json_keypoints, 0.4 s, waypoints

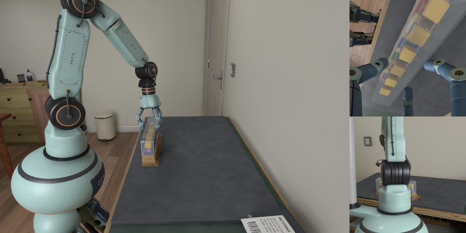R 276 161 130, 7 -13 -99, 100 -2 8, 66, tips 0 -45 147, 34 20 146, -33 20 146. Base. Camera 383 -762 529, -1 93 -36, 100 0 -2
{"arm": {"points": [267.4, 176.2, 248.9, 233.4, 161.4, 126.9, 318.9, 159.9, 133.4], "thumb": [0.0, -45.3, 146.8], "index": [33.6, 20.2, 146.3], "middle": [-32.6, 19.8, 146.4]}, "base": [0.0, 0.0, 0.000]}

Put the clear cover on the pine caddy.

{"arm": {"points": [267.6, 176.4, 238.1, 241.2, 161.6, 116.7, 311.7, 160.4, 122.1], "thumb": [0.0, -33.2, 144.8], "index": [31.6, 11.6, 145.1], "middle": [-30.6, 11.4, 145.2]}, "base": [0.0, 0.1, 0.000]}
